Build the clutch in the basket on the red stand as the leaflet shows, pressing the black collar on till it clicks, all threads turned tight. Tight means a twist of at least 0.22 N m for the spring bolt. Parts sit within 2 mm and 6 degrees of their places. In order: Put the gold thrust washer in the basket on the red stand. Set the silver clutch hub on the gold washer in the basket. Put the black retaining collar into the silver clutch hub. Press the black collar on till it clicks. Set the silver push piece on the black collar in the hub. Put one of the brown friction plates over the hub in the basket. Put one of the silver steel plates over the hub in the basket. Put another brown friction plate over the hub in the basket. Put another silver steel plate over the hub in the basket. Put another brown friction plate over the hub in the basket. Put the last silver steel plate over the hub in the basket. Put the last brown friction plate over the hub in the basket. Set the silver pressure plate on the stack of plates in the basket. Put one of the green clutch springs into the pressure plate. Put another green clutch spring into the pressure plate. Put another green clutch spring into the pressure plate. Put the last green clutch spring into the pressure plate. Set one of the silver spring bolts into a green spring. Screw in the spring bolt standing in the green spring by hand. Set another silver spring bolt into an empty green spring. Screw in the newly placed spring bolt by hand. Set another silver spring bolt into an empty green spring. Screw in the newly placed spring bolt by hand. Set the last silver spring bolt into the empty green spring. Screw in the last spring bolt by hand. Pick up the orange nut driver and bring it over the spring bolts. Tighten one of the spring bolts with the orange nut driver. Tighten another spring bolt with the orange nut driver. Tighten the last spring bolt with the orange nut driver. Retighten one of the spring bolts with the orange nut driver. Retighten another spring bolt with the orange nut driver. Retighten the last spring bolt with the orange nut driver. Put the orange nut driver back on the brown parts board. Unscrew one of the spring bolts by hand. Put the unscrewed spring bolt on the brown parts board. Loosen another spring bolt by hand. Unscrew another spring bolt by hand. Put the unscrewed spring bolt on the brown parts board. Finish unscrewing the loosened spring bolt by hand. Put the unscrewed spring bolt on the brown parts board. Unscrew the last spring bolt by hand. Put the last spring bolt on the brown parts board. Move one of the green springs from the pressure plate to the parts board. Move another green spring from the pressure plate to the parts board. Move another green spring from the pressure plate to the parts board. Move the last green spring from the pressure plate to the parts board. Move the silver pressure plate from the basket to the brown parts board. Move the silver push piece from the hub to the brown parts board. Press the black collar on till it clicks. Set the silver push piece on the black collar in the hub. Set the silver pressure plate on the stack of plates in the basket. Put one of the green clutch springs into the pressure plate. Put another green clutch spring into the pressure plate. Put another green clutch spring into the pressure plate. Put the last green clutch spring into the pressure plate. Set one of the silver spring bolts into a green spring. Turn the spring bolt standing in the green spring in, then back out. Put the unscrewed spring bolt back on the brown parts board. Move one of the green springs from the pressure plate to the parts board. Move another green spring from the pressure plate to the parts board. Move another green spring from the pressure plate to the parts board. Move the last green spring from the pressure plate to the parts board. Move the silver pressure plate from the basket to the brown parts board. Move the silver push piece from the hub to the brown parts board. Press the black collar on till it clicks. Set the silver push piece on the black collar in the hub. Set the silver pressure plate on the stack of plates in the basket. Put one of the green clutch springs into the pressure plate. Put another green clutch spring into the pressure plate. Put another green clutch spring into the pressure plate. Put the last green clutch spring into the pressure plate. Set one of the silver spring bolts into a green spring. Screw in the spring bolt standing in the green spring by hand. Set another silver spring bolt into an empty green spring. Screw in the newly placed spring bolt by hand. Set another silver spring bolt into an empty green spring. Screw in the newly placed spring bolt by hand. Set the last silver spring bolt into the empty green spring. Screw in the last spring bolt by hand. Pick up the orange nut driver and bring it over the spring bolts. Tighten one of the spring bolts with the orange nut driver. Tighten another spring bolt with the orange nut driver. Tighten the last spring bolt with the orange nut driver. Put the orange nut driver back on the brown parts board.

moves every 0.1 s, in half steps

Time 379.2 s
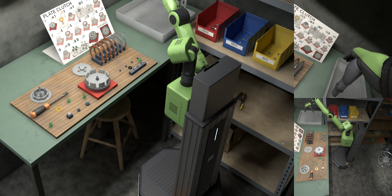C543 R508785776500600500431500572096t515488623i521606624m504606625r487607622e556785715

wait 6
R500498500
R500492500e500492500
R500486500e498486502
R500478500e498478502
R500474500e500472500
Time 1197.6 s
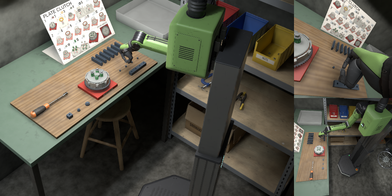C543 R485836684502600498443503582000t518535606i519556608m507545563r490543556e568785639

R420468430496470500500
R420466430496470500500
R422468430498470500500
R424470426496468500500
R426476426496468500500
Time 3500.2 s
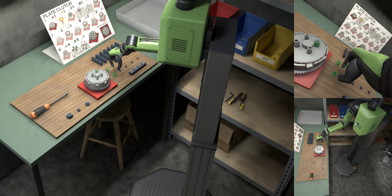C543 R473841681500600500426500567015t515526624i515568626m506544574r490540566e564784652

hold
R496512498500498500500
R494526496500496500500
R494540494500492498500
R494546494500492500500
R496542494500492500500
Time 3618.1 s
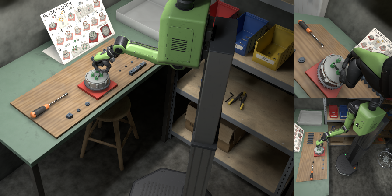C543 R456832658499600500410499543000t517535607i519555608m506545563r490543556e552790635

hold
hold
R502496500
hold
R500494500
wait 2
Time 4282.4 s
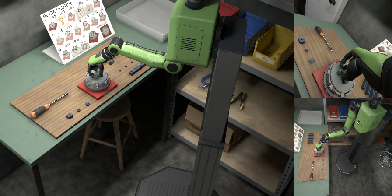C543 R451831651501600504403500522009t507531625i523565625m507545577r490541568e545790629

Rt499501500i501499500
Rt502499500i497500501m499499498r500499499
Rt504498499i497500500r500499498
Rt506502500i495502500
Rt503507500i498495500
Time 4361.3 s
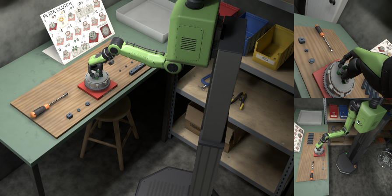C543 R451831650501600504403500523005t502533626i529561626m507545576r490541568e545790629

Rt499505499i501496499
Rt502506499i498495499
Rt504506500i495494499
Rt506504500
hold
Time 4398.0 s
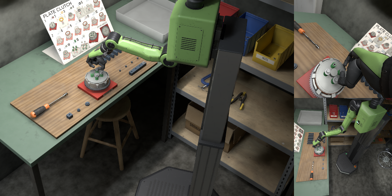C543 R450832663504600494412506547009t517530606i518565608m506543574r490541566e541788639

R500484500502500502500
R500476500502498504500
R502476498504496504500
R502484500506492502500
R502492500508490500500
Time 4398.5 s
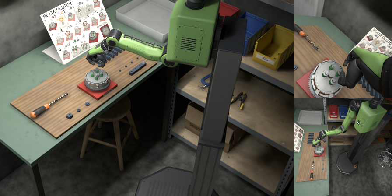C543 R450827663502600497410503544009t517530606i518565608m506543574r490541566e542789639

R500496500508488500500
R500496500508488500500
R500494500508488498500
R502494500508488498500
R502494500508488500500
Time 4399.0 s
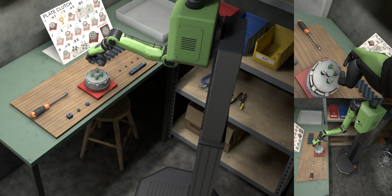C543 R450826663503600505406501535009t517530606i518565608m506543574r490541566e543789639

R502496502508488500500
R500496502508490500500
R500496502
R500498500502498500500
hold
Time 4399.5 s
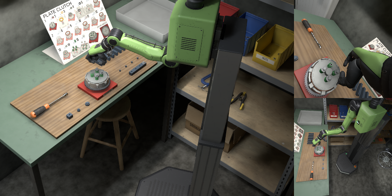C543 R450825664503599510404500528009t517530606i518565608m506543574r490541566e543789639

hold
Rt500499501i499501502
Rt501493509i498509511
Rt501479517i497524517
Rt499466515i498533513
Rt498468507i500526505
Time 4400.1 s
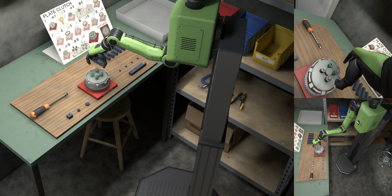C543 R450825664503599510404500528051t517503624i514595625m506543574r490541566e543789639

Ri501515499
Rt498490499i501507499
hold
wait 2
Rt500510502i500489502
Rt500516502i500483502
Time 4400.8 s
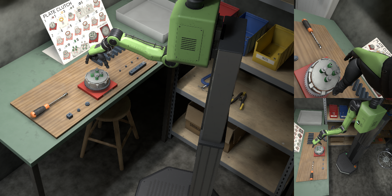C543 R450825664503599510404500528063t515493624i515599625m506543574r490541566e543789639

Rt500515501i500484501
Rt500510500i500489500
Rt500509500i500489500
Rt500511500i500488500
Rt500510500i500489500
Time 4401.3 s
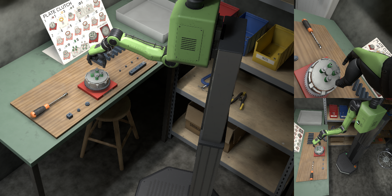C543 R450825664503599510404500528033t515512625i515578626m506543574r490541566e543789639

Rt500508500i500488500
Rt500508500i500495500
Rt500509500i500495500
Rt500501499i500495499
Rt500505498i500490498m500500498r500500498
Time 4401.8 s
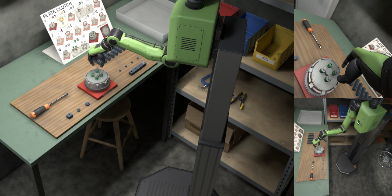C543 R450825664503599510404500528018t515522624i516567625m506543574r490541566e543789639

Rt500502499i500498499m500501500r500499500
Rt500507499i500497499m500500499r500500499
Rt500501501i499504501m500500501r500500501
Ri500500501
Rt500504499i500496499m500500498r500500499
Rt500501500i500502500m500500501r500500501
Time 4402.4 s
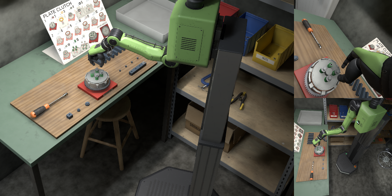C543 R450825664503599510404500528012t515526624i516564625m506543573r490540565e543789639

hold
Rt500498501
hold
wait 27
R498510494500498500500
R497518490500496500500
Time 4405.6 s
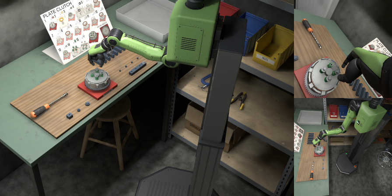C543 R450825664503599510404500528014t515526624i515567625m506543574r490540566e543789638

R497520490500496500500
R500516496
R500514500
R500512500
hold
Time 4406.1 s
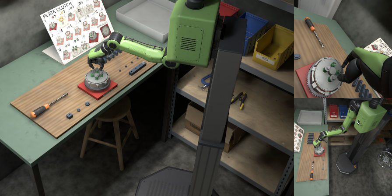C543 R450830663502599510403500526014t515526624i515567625m506543574r490540566e544789637

hold
R500500500
hold
R500500500
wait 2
Rt500506500i500496500
hold
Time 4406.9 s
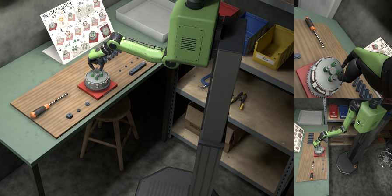C543 R450830663502599510403500526010t515529625i515566625m506543574r490540566e544789637

Rt500506500
Rt500502500i500496500
Rt500500499i500496500
Ri500496500
Rt500502500i500499500
Rt500506499i500497499m500500498r500500498
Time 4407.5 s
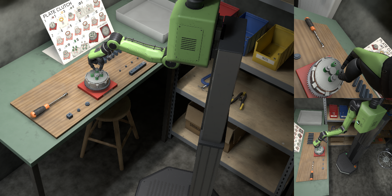C543 R450830663502599510403500526007t515530624i515561626m506543574r490540566e544789637

Rm500500497r500500497
Rt500506499m500500497
Ri500497499m500500497r500500497
Rm500500497
Rr500501498
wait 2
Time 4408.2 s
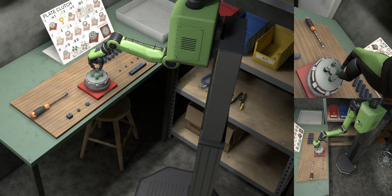C543 R450830662502599510403500526005t515532625i515561625m507543569r490541561e544789637

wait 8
Rt500501499i500499499m500500501r500500501
Rt500496500i500504500m500500503r500500502
Rt498495500i501505500r500500503
Rt494497500i506503500m500500503r500500503
Rt489502500i510498500m500500502
Rt488506500i512494500m500501502r500500502
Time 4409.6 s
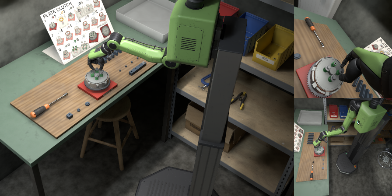C543 R450830663502599510403500526011t509528625i521565625m507543573r490541565e544789637

Rt492507500i508493500m500501502
Rt498507500i502494500r500500502
Rt503507500i497494499
Rt505507500i495494499m500500501
Rt506504500
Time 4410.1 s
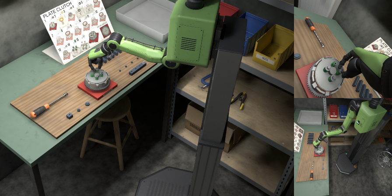C543 R450830663502599510403500526000t503538625i526556625m507544575r490541567e544789637

Rt505502500i497497499
Rt506501500i497498499m500500501r500500501
Rt507501499i496498498
Rt508501499i495498499
Rt509502499i495498499
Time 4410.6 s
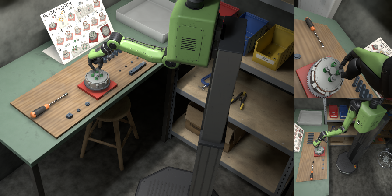C543 R450830663502599510403500526001t507535624i522558625m507544576r490541568e544789637

Rt509502499i495498499
Rt508503499
Rt507504499i498497499
Rt505498500i499503500
Rt504495500i499506500
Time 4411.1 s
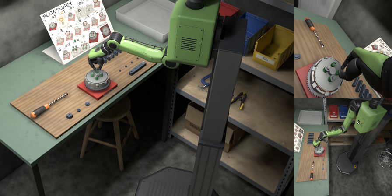C543 R450829663502599510403500526004t514533624i516560625m507544576r490541568e544789637

Rt502494500i499506500
Rt497496500i502504500
Rt490500500i508500500
Rt486505500i512496500
Rt488507500i511494500
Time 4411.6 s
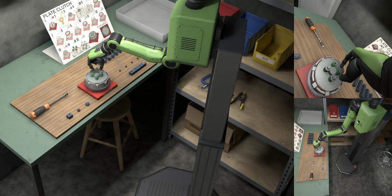C543 R450830663502599510403500526010t507529625i523564625m507544576r490541568e544789637

Rt495507500i505493500
Rt502507500i499493499
Rt506507500i496493499
Rt506505500i496495499
Rt505503500
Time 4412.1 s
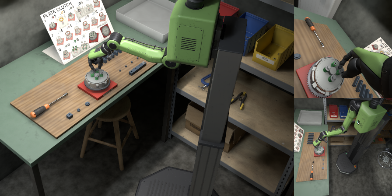C543 R450830662502599510403500526000t504538625i526556625m507544576r490541568e544789637

Ri497498499
Rt506502500i497498499
Rt507501499i496498499
Rt508501499i496498499
Rt508502499i496498499
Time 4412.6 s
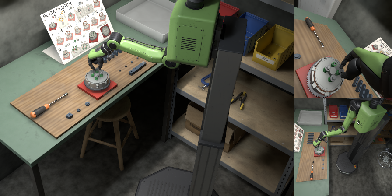C543 R450830663502599510403500526001t507535624i521559625m507544576r490541568e544789637

Rt508502499i496497498
hold
Rt505498500i498502500
Rt503496500i499505500
Rt502494500i500506500
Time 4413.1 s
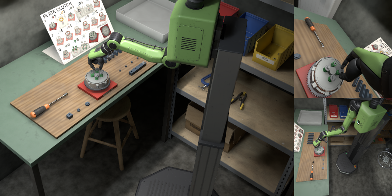C543 R450830663502599510403500526007t512531624i517562625m507544576r490541568e544789637

Rt499496500i502504500
Rt494499500i506501500
Rt490503500i509497500
Rt490506500i510494500
Rt494507500i506494500
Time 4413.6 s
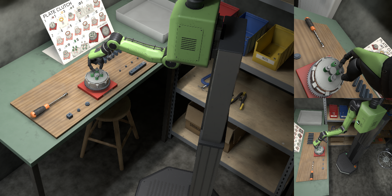C543 R450830663502599510403500526005t502532624i528561625m507544576r490541568e544789637

Rt500507500i500494500
Rt504507500i496493499
Rt506506500i495493499
Rt505503500i497496499
Rt505502500i498497499
hold
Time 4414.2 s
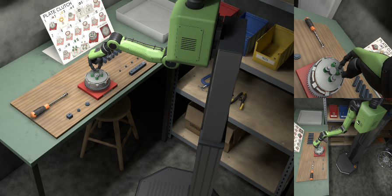C543 R450830662502599510403500526000t504538625i525556625m507544576r490541568e544789637

Rt505502500i498498499
hold
Rt505502500
Rt506502500i498498499
hold
Ri498497499
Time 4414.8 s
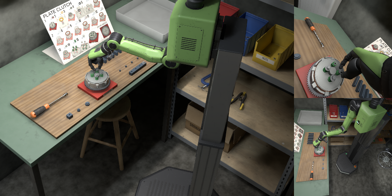C543 R450830663502599510403500526000t506537625i523558625m507544576r490541568e544789637

Rt501497500i501502500
Rt499494500i503504500
Rt498495500i503504500
Rt498498500i503502500
Rt497501500i503499500
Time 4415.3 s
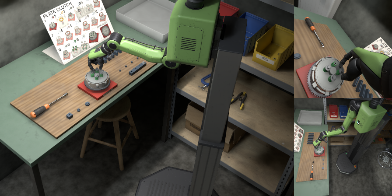C543 R450830663502599510403500526006t504532625i527562625m507544576r490541568e544789637

Rt496503500i503497500
Rt497504500i502497500
Rt500504500i500496499
Rt504505500i497495499
Rt506506500i495494499
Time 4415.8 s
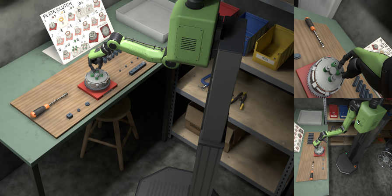C543 R450830662502599510403500526000t503537625i527556625m507544576r490541568e544789637

Rt506504500
hold
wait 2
Ri498497499
Rt504502500
Rt505502500
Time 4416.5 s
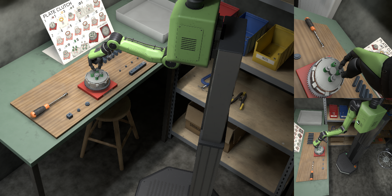C543 R450830662502599510403500526000t504537625i524556625m507544576r490541568e544789637

Ri499498499
hold
Rt503504499i499497498
Rt501501499i501500499
Rt498497500i503503500
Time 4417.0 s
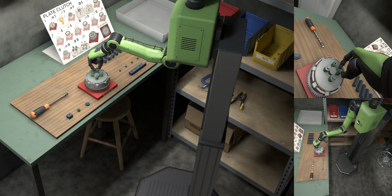C543 R450830662502599510403500526000t504537624i525557625m507544576r490541568e544789637

Rt497496500i503504500
Rt500494500i500505500
Rt506494500i495505500
Rt510494500i491505500
Rt510496500i490503500
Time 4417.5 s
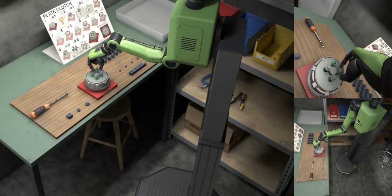C543 R450830663502599510403500526011t510529624i520565625m507544576r490541568e544789637

Rt499501500i500500501
Rt502500500i497501501m500499498r500499499
Rt503500500r500499498
Rt504506500i496498500
Rt502506500i499494500
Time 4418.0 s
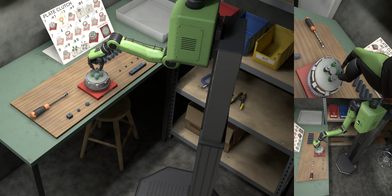C543 R450830663502599510403500526008t515531625i515565626m507543575r490540566e544789637

Ri500493500
Rt501500499i501493499
Rt500504499i500496499
Rt501507498i501494498m500500498r500500498
Rt501508498i501495498m500500497r500500497
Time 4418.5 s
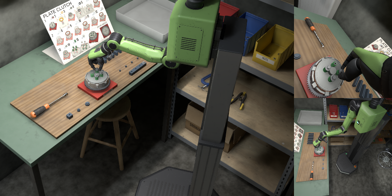C543 R450830663502599510403500526005t515532625i516560626m507543574r490540565e544789637

Rm500500497r500500497
Rt501506499m500500497r500500497
Rm500500497r500501498
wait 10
Rt500502499i500498499m500500501r500500501
Rt500496500i500504500m500500502r500500502
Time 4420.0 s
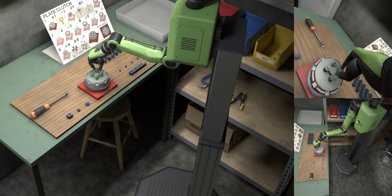C543 R450830663502599510403500526005t515532625i516561625m507544570r490541562e544789637

Rt499495500i501505500m500500503r500500503
Rt495497500i506503500m500500503r500500503
Rt490502500i510499500m500500503
Rt487506500i511494500r500500502
Rt491507500i507493500m500501502
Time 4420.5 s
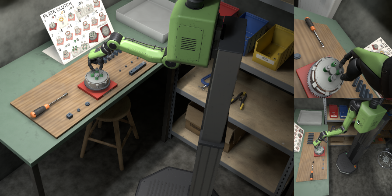C543 R450830662502599510403500526006t503531625i527561625m507544574r490541566e544789637

Rt497507500i502493500r500500502
Rt504507500i498494499
Rt506507500i496493499m500500501
Rt506504500i496496499
hold
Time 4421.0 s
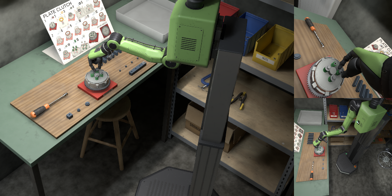C543 R450830662502599510403500526000t504537625i526556626m507544576r490541567e544789637

Rt506502499i497498498m500500501r500500501
Rt507501499i496498498
Rt508501499i495498498
Rt509502499i495498499
Rt509502499i495497499
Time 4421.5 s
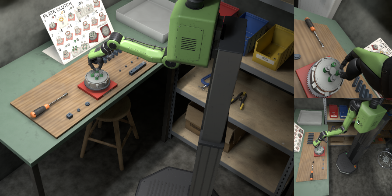C543 R450829663502599510403499526001t509535624i520558625m507544576r490541568e544789637

Rt509503499i496497499
hold
Rt505497501i498503501
Rt504494501i499506501
Rt503493500i499506500
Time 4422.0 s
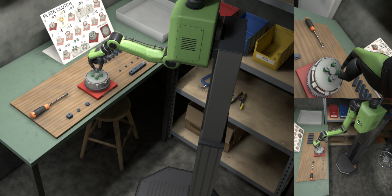C543 R450830663502599510403500526008t515530625i515562626m507544576r490541568e544789637

Rt498496500i503504500
Rt491500500i508500500
Rt487505500i512496500
Rt488507500i511493500
Rt494507500i505493500
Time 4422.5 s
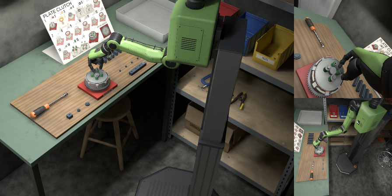C543 R450830662502599510403500526004t502532625i529559626m507544576r490541568e544789637

Rt501507500i499493499
Rt506507499i496493498
Rt507505500i496495499
Ri497497499
Rt505502500i496497499
Rt506502499i496498498
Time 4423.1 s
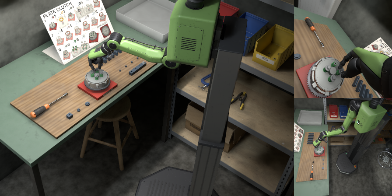C543 R450830662502599510403500526000t505537625i525556626m507544576r490541568e544789637

Rt507502499i495498498
Rt508502499i495498498
Rt509502499i495498499
Rt509503499i496497499
Rt508503499
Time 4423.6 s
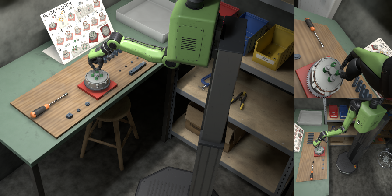C543 R450829663502599510403499526001t510535624i518558625m507544576r490541568e544789637

Rt506498501i498502501
Rt505495501i499505501
Rt504493500i499507500
Rt500495500i501505500
Rt493498500i505502500
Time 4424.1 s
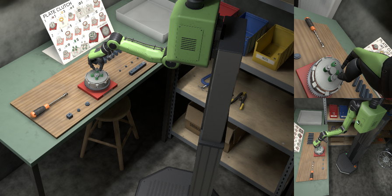C543 R450830663502599510403500526011t516528625i516564625m507544576r490541568e544789637

R500500500t488503500i511497500
Rt487507500i512494500
Rt492508500i508493500
Rt498507499i501493499
Rt504507500i497493499
